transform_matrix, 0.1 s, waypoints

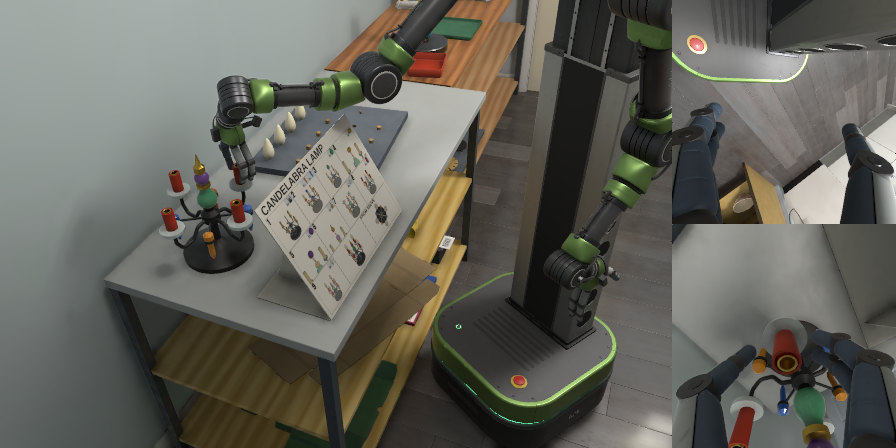R 692 -392 962, 0 3 -100, -8 100 3, 61, tips 0 -40 146, 12 39 146, -12 38 146. L 20 222 612, -39 0 -92, -92 0 39, 126, tips 0 75 145, 12 -74 147, -12 -74 147. Base. Camera 1130 872 1810, -38 -68 -62, -84 53 -7
right matrix: -0.997 -0.077 -0.001 0.692 -0.077 0.996 0.034 -0.392 -0.002 0.034 -0.999 0.962; gripper: 0.061; thumb: 0.000 -0.040 0.146; index: 0.012 0.039 0.146; middle: -0.012 0.038 0.146
left matrix: 0.001 -0.920 -0.392 0.020 -1.000 -0.001 -0.001 0.222 0.000 0.392 -0.920 0.612; gripper: 0.126; thumb: 0.000 0.075 0.145; index: 0.012 -0.074 0.147; middle: -0.012 -0.074 0.147
base: 0.000 0.000 0.000

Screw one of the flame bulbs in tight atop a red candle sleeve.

right matrix: -0.997 -0.077 -0.001 0.692 -0.077 0.996 0.034 -0.393 -0.002 0.034 -0.999 0.978; gripper: 0.062; middle: -0.012 0.039 0.146
left matrix: 0.003 -0.924 -0.383 0.020 -1.000 -0.003 -0.001 0.222 0.000 0.383 -0.924 0.611
